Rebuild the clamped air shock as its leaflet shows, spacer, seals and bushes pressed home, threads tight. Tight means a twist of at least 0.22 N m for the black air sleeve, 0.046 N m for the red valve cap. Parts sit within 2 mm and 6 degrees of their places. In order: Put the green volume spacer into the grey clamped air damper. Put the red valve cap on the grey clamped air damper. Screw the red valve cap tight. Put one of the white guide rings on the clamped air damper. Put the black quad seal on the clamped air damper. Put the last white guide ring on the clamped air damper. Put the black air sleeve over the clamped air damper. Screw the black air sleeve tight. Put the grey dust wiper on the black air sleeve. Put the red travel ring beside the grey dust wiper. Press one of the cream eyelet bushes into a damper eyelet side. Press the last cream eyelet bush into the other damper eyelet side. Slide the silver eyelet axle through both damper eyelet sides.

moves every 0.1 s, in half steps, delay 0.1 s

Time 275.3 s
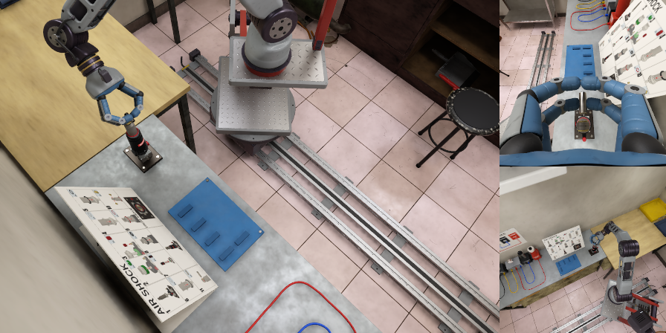C565 R433707381557561444430500429000t518490628i518506628m482511630r482488630e468615451

R459502541
R454504548
R452516549
R455530546
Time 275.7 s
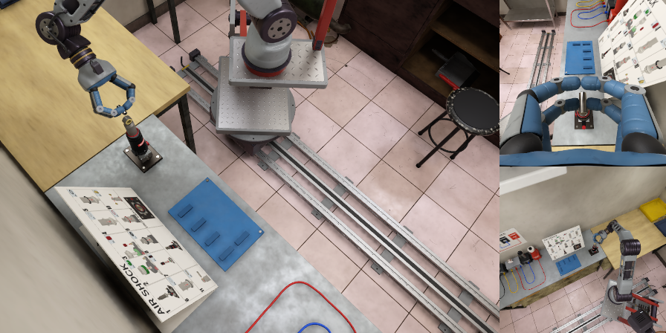C565 R424708390557561444430500429000t518490628i518506628m482511630r482488630e462619455

R459542539
R468546531
R477540524
R484532516
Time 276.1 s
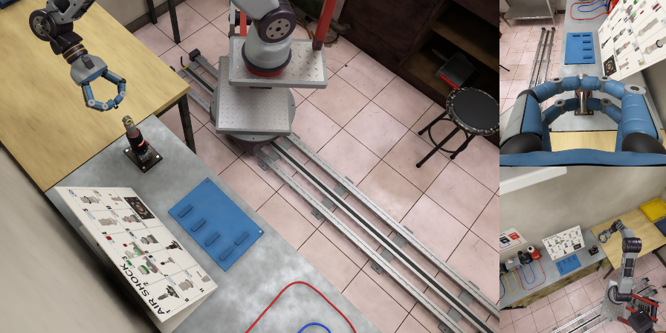C565 R417715397557560444430500429000t518490628i518506628m482511630r482488630e455623456

R490518509
hold
hold
hold
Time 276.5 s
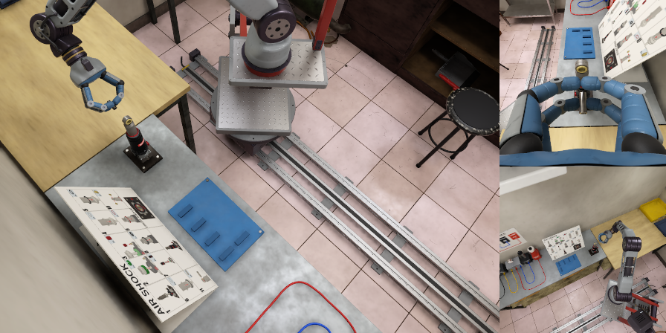C565 R414719399557561444430500429000t518490628i518506628m482511630r482488630e453626457

hold
R515500486
R529500472
R535500465
R529500470
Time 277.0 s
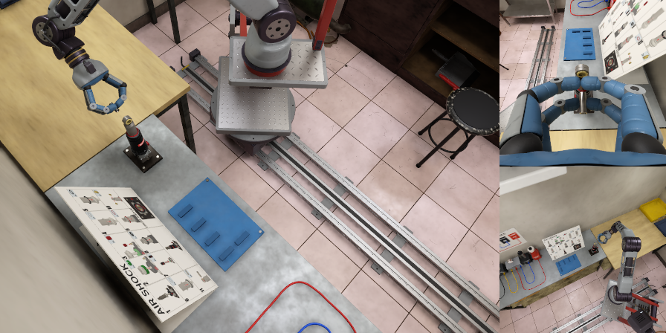C565 R418719396557561444430500429000t518490628i518506628m482511630r482488630e455624455

R519500481
hold
hold
hold
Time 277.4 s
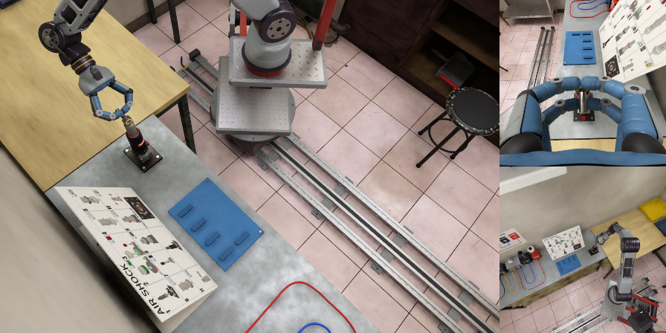C565 R422719393557561444430500429000t518490628i518506628m482511630r482488630e456623453

R502500501
R503500497
R505500498
R505500498
R503500497
R502500494
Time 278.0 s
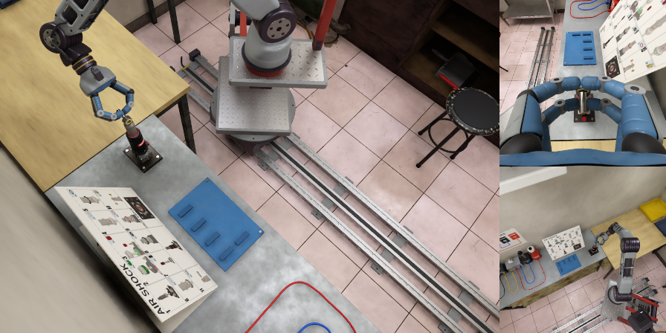C565 R422719392557561444430500429000t518490628i518506628m482511630r482488630e457623453

hold
R503500499
R503500499
R503500497
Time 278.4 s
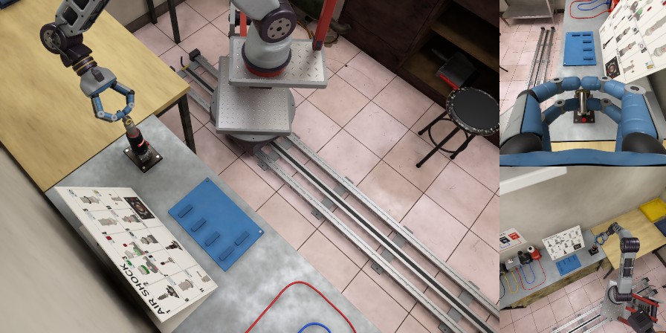C565 R423719392557561444430500429000t518490628i518506628m482511630r482488630e457623453

R504500495
R504500495
R503500497
R503500497
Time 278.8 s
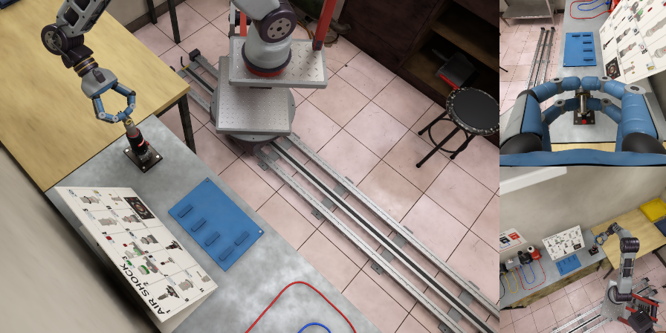C565 R424719391557561444430500429000t518490628i518506628m482511630r482488630e458622452

R503500497
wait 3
Rt500499500i500501500m500495497r500505497
Rt500496501i500506501m500500499r500500499
Rt500492502i500511503m500505500r500495500
